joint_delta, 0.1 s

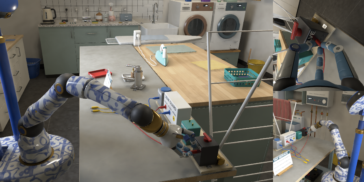R joints 31 39 -8 64 -130 -47 -65, 704 -309 73, 75 6 -66, -66 -4 -75, 14, tips 0 -18 146, 10 11 148, -7 10 149. Torso joints 333. Base. Camera 391 -1006 634, 14 90 -41, 99 -15 2

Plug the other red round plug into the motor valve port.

R498511505492506510496486t500501500i497495496m502494495 B500500500
